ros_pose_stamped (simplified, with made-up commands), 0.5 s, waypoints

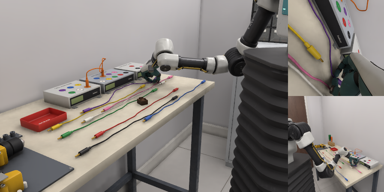R 409 -486 1, -31 -36 -88, 77 -64 0, 0, tips 18 34 107, 19 51 108, 6 44 68, -10 41 61, -22 41 54. Base. Camera 599 807 390, -11 -94 -33, -99 12 -1
pose: {position: {x: 0.4094, y: -0.4856, z: 0.0007}, orientation: {x: 0.877, y: 0.413, z: -0.222, w: 0.102}}
gripper: {position: 0.0000}
thumb: {thumb_x: 0.0178, thumb_y: 0.0337, thumb_z: 0.1067}
index: {index_x: 0.0192, index_y: 0.0509, index_z: 0.1078}
middle: {middle_x: 0.0064, middle_y: 0.0438, middle_z: 0.0680}
ring: {ring_x: -0.0096, ring_y: 0.0412, ring_z: 0.0606}
little: {little_x: -0.0217, little_y: 0.0405, little_z: 0.0542}
base: {forward: 0.0000, left: 0.0000, turn_left: 0.000}

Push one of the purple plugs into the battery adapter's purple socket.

pose: {position: {x: 0.4092, y: -0.4856, z: 0.0012}, orientation: {x: 0.877, y: 0.413, z: -0.222, w: 0.102}}
gripper: {position: 0.0153}
thumb: {thumb_x: 0.0170, thumb_y: 0.0252, thumb_z: 0.1060}
index: {index_x: 0.0170, index_y: 0.0660, index_z: 0.1077}
middle: {middle_x: 0.0064, middle_y: 0.0438, middle_z: 0.0700}
ring: {ring_x: -0.0096, ring_y: 0.0412, ring_z: 0.0626}
little: {little_x: -0.0207, little_y: 0.0395, little_z: 0.0572}
